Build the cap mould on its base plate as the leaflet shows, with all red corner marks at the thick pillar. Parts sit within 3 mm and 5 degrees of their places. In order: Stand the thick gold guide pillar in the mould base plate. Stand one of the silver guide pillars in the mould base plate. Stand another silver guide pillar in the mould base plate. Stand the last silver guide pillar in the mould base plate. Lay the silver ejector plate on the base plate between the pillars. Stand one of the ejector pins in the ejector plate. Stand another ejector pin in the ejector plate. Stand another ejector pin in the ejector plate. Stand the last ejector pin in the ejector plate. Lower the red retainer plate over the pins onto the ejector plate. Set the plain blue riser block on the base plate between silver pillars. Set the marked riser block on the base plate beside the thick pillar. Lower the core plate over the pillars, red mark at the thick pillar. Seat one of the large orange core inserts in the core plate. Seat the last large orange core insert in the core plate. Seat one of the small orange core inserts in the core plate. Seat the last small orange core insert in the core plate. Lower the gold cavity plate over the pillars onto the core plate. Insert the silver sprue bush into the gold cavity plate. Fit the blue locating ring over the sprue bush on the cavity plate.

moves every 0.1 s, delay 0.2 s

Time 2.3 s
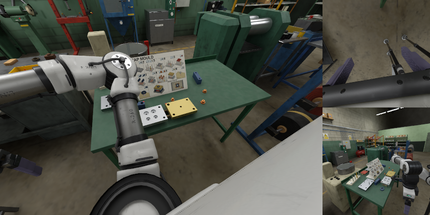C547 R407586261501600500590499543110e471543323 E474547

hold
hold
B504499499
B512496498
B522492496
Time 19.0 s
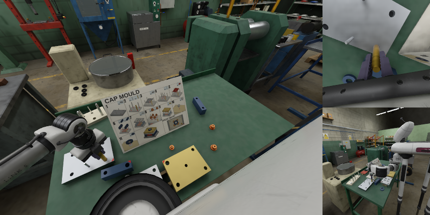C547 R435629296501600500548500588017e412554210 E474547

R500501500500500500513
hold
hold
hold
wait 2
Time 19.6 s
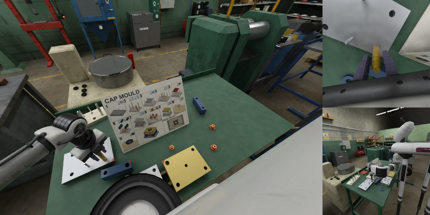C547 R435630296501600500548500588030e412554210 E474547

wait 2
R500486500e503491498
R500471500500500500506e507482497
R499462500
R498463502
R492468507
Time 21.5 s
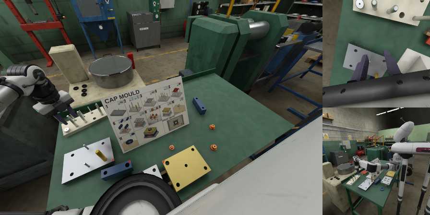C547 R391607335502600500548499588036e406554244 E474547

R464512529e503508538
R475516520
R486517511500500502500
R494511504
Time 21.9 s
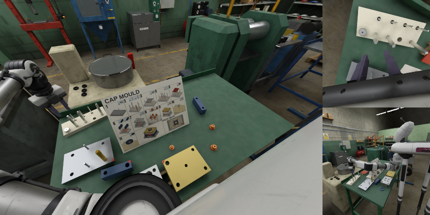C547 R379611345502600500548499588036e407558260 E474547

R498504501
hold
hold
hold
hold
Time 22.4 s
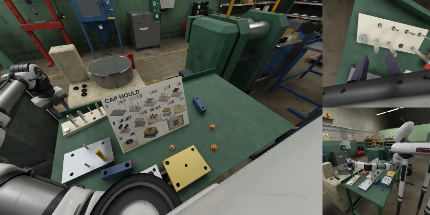C547 R377614346500600500548500588036e407560261 E474547

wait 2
R499510500
R498520500501500499500
R499526500
R500525500
R500525500e499508499
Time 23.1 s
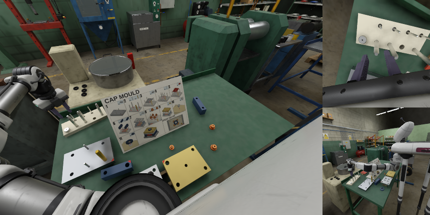C547 R377619346501600501548499588036e406564260 E474547

R500523500500500500464e499507500
R500515500
R500507500
hold
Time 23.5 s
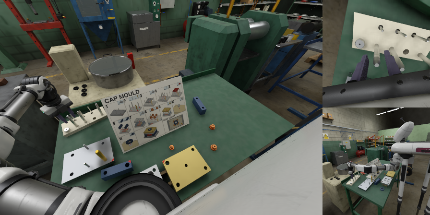C547 R377630346501600501548499588036e406568260 E474547

hold
R500500500
hold
hold
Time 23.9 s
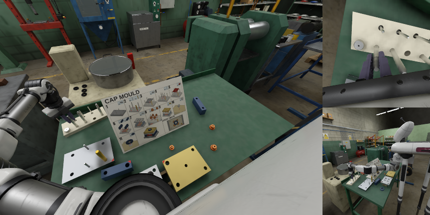C547 R377630346501600501548499588013e406568260 E474547

hold
R500491500
R500482500
R501476499
R504477497
R512482494
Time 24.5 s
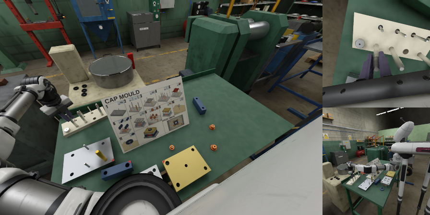C547 R377624346501600501548499588013e406565260 E474547

R520487489
R531493483e498490475
R539498478e499489468
R544502475
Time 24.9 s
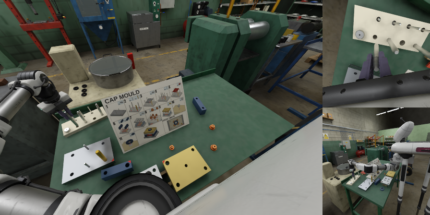C547 R385619341501600501548499588013e406561253 E474547

R545503474
R546503474499500500500
R546504474e502494475
R546504475e503492477
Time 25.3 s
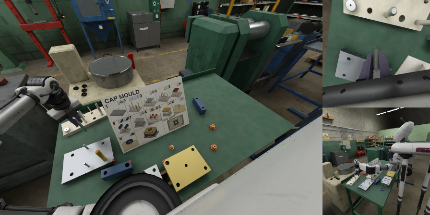C547 R403619330500600501548499588013e405559240 E474547

R544503476
R538503479
R529502484
R516501491
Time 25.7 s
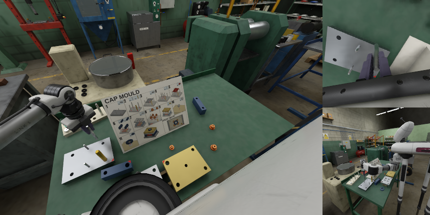C547 R422621319500600500548500588013e406557231 E474547

R506500497
hold
R500500500
R500501500
R500505500
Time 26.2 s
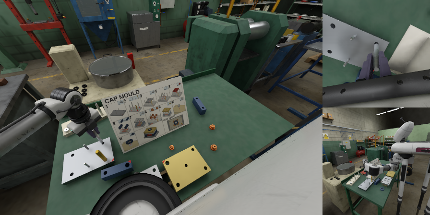C547 R425622317500600500548500588013e407557229 E474547

R500509500
R499510500
R499509500e500500501
R500509500e500500501
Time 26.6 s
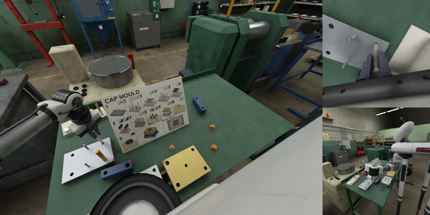C547 R425625317500600500548500588013e406559229 E474547

R500509500
R500509500
R500508500
hold
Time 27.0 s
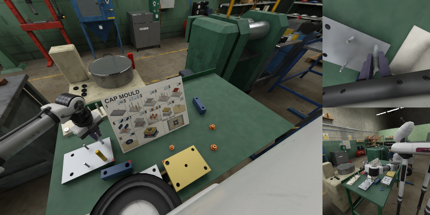C547 R425629318500600500548500588013e406559230 E474547

hold
R500503500500500500513
hold
hold
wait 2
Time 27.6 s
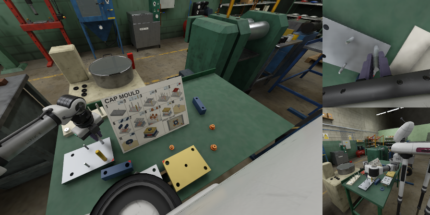C547 R425629318500600500548500588013e406560230 E474547

R500500500
hold
hold
hold
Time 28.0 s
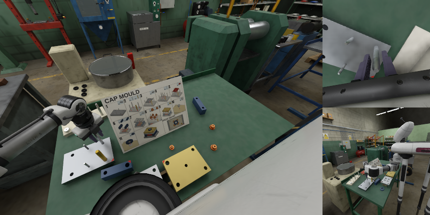C547 R425630318500600500548500588026e406560230 E474547

R500487500
R500474500500500500510
R500467500
R499467500e504483499
R495473504e503485502
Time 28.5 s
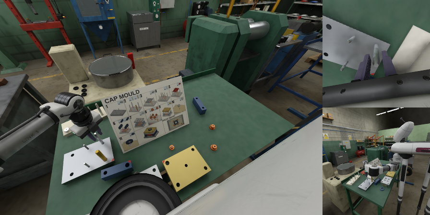C547 R425621318500600500548500588026e407557229 E474547

R490480509
R480488519
R471494526
R465499532e497504529
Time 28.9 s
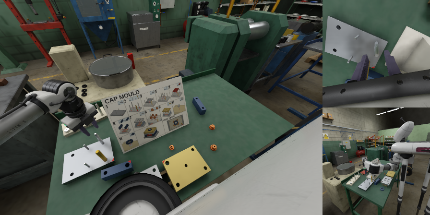C547 R422613320500600500548500588036e407553232 E474547

R463502535e498504532
R461503536e498507534
R460503535e499509536
R461503535e502506537
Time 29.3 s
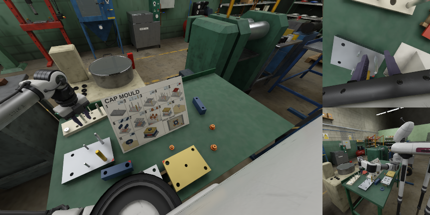C547 R406612336501600500548500588036e406555246 E474547

R463503534
R468502530501500501500
R475502523
R485501513
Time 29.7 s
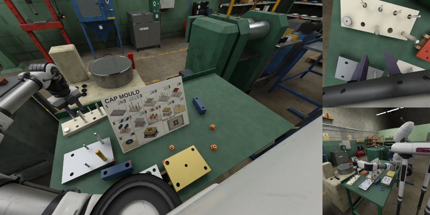C547 R392613348501600500548500588036e408558261 E474547

hold
hold
hold
R499508500
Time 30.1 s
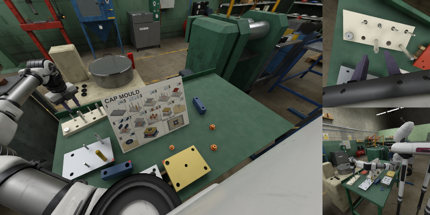C547 R387613353501600500548499588036e408559265 E474547

R499515500
R500520500e498508500
R500519500e499505499
R500520500
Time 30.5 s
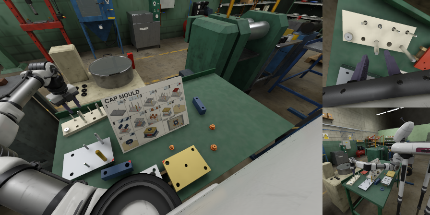C547 R387619353501600500548499588036e408562265 E474547

R500520500
R500520500
R500518500500500500464
R500512500
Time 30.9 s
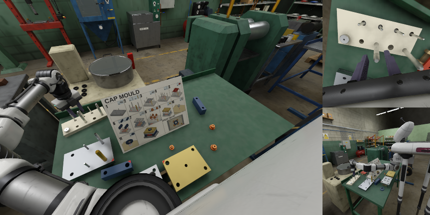C547 R387627353500600501548499588036e407566265 E474547

R500506500
hold
hold
hold
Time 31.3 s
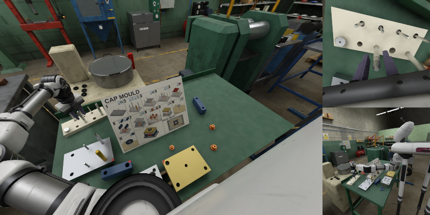C547 R387630353501600501548499588014e407568265 E474547

hold
hold
R500489500
R500479500
R501475497e501485497
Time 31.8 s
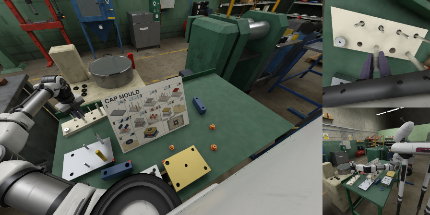C547 R387629353501600500548499588013e407567265 E474547

R501478493
R502482482
R504488471
R505495457e495493455
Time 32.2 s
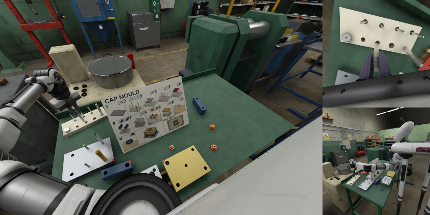C547 R387620350500600501548499588013e407562261 E474547

R506501448e496495448
R507504444e499497443
R508505444e503497443
R507505443e506499446
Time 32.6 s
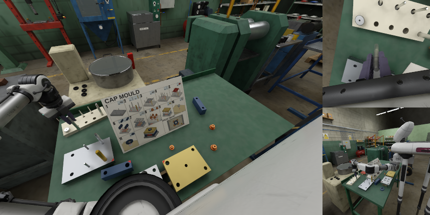C547 R390620327500600501548499588013e405560240 E474547

R507504445e509500448
R506504453e510501456
R505503463499500500500e510499466
R503502479
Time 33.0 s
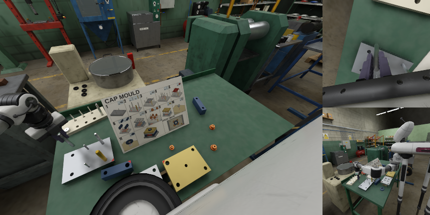C547 R392621308500600501548499588013e408560218 E474547

hold
hold
hold
R500505500
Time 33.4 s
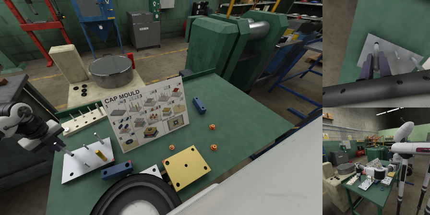C547 R393622302500600500548500588013e410559214 E474547

R500510500
R500511501
R499509500
R499508500
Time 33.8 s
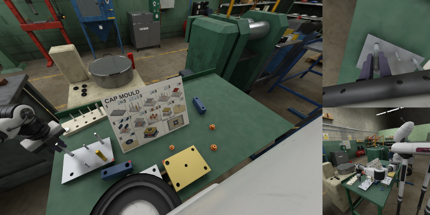C547 R393625303500600500548500588013e409561214 E474547

R500509500
R500509500
R500509500
hold
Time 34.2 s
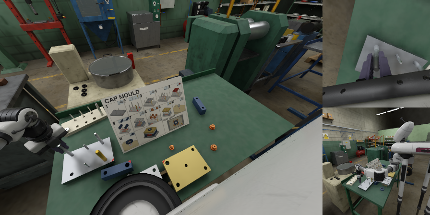C547 R393629302500600500548500588013e409563214 E474547

hold
R500503500500500500513
hold
hold
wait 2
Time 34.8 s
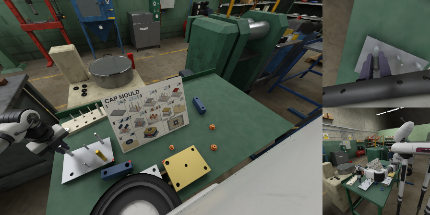C547 R392629303500600500548500588013e409564214 E474547

hold
hold
hold
hold
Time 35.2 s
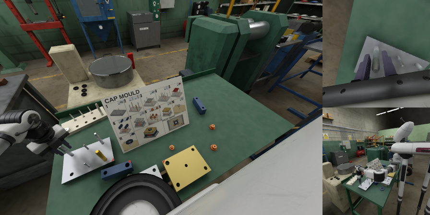C547 R393630303500600500548500588026e409564214 E474547

R500487500e502489499
R500473500500500500510
R500465500
R500466502
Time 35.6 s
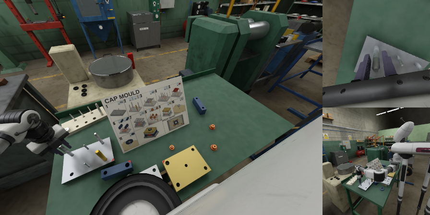C547 R393625302500600500548500588026e410560214 E474547

R501473508
R503480516
R507488530e494491527
R509494542e492493538
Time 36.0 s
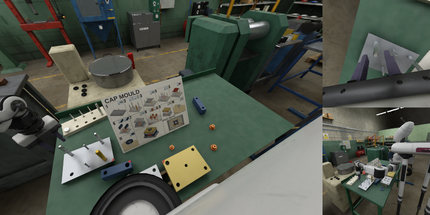C547 R393613306500600500548500588036e410556217 E474547

R510499550e492496545
R511502553
R511502554
R512502554501500500500
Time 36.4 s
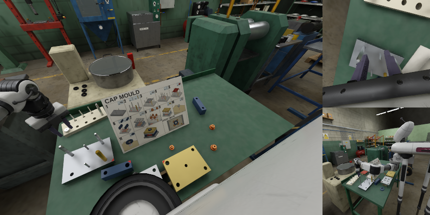C547 R397612325500600500548500588036e407554235 E474547

R512502554e502502551
R511502554e506500552
R511502554
R511502552
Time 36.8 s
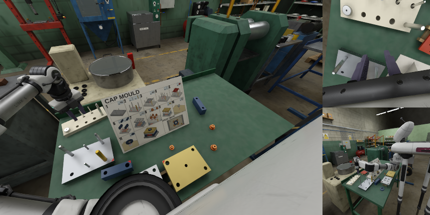C547 R402613345500600500548500588036e407556257 E474547

R509501545
R507501535
R504501519
hold
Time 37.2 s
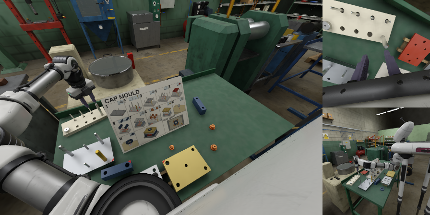C547 R406613365501600500548500588036e412558276 E474547

hold
hold
R499507500
R499515500e499504500
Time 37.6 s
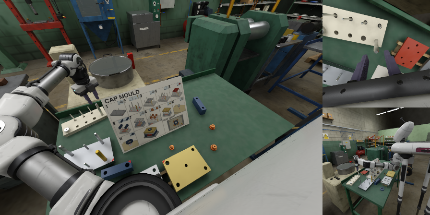C547 R407614368500600500548500588036e413558278 E474547

R499520500500500499500
R500519500
R500520500
R500520500
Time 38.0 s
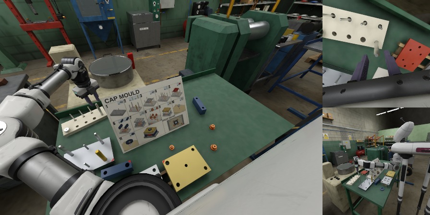C547 R407620368501600500548499588036e412561277 E474547

R500520500
R500518500500500500464
R500512500
R500506500
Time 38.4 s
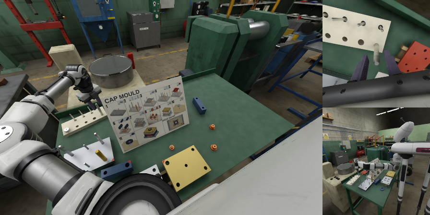C547 R407628368501600500548499588036e412566278 E474547

hold
R500500500
hold
hold
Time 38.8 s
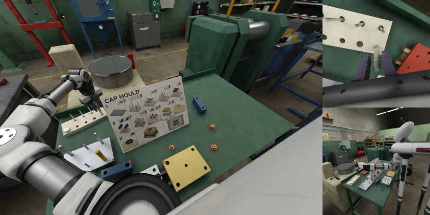C547 R407630368501600501548499588014e411567278 E474547

hold
hold
R500490500e501491500
R500479500
R500471498
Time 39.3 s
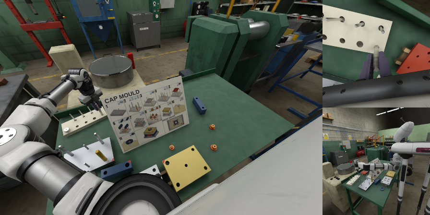C547 R407628368501600501548499588013e412566277 E474547

R500468494
R500466483
R499466472e495477472
R498470459
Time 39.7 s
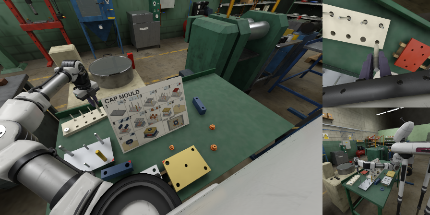C547 R407615363501600501548499588013e411560274 E474547

R498477452
R498485447
R498491445e495491447
R498495444e498493445
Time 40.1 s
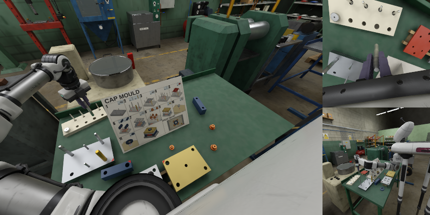C547 R406606346500600501548499588013e408553255 E474547

R498498443e501497445
R497500443e504500446
R497501443e508499446
R498502443e511501446
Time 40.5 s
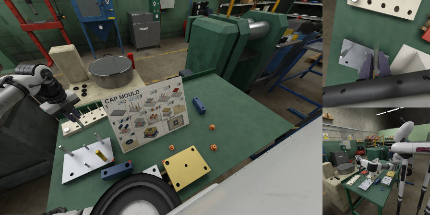C547 R404605320500600501548499588013e408551232 E474547

R498504444499500500500e514503446
R498509444e516507448
R498513446e519509449
R498520452e518513456
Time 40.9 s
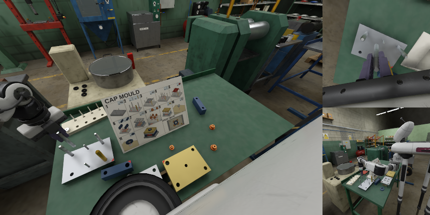C547 R403608296500600500548500588013e413552209 E474547

R498526461e516515464
R499529474
R500528485
R500517494
